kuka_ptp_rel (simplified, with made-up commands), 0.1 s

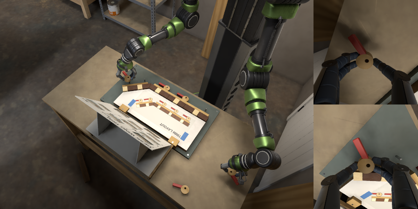R joints 0 -4 94 -15 -52 -157, 502 -239 85, 0 0 -100, -95 30 0, 31, tips 0 -25 145, 12 22 145, -12 23 145. L joints 55 8 78 39 -93 78, 374 520 68, 0 0 -100, 70 -72 0, 30, tips 0 23 144, 12 -24 146, -12 -25 146. Torso joints 823. Base. Camera 812 547 1094, -29 -44 -85, -83 56 -1

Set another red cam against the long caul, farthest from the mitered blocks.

R: GRIP(15.9)
L: PTP_REL {A1 -1.31, A2 -1.33, A3 1.78, A4 -2.06, A5 -4.76, A6 -6.93}
L: GRIP(15.7)
